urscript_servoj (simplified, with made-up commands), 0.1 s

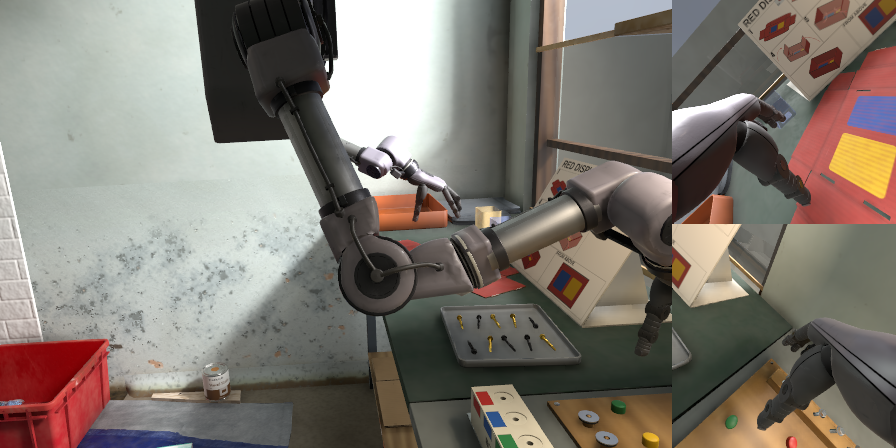R joints 15 21 98 37 -77 -13, 546 -333 114, -3 11 -99, 95 33 1, 96, tips 15 -12 123, 26 105 124, 5 106 125, -16 106 122, -40 102 103. L joints -38 65 118 20 -29 39, 390 445 109, 11 3 -99, -98 16 -11, 96, tips 15 12 123, 26 -105 124, 5 -106 125, -16 -106 122, -40 -102 103. Torso joints 451. Base. Camera 102 -939 450, 0 97 -25, 100 -2 -5
right: servoj([0.2594, 0.3665, 1.7046, 0.6477, -1.3448, -0.2218])
right: rq_move(0)
right: set_thumb([0.015, -0.012, 0.123])
right: set_index([0.026, 0.105, 0.124])
right: set_middle([0.005, 0.106, 0.125])
right: set_ring([-0.016, 0.106, 0.122])
right: set_little([-0.040, 0.102, 0.103])
left: servoj([-0.6621, 1.1333, 2.0553, 0.3566, -0.5121, 0.6839])
left: rq_move(0)
left: set_thumb([0.015, 0.012, 0.123])
left: set_index([0.026, -0.105, 0.124])
left: set_middle([0.005, -0.106, 0.125])
left: set_ring([-0.016, -0.106, 0.122])
left: set_little([-0.040, -0.102, 0.103])
set_torso([0.451])
set_base([0.000, 0.000, 0.0000])

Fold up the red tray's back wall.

right: servoj([0.2280, 0.3388, 1.7718, 0.7582, -1.4173, -0.3137])
left: servoj([-0.6003, 1.0809, 1.9559, 0.5118, -0.4144, 0.4143])
